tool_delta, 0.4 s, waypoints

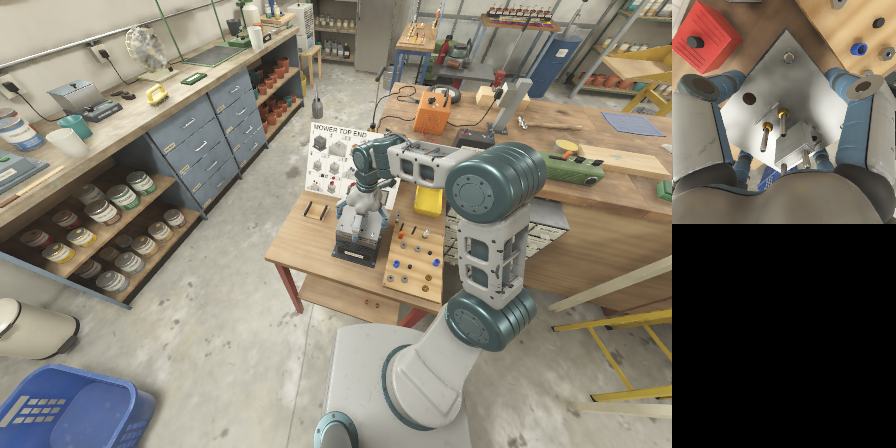R 86 602 468, 0 100 0, -31 0 -95, 125, tips 0 -72 157, 76 0 158, 0 72 158, -77 0 158. Base. Camera 749, 0 80 60, 100 0 0

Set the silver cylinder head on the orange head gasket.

R500500503500500500494t500499500i501500500m500501500r499500500
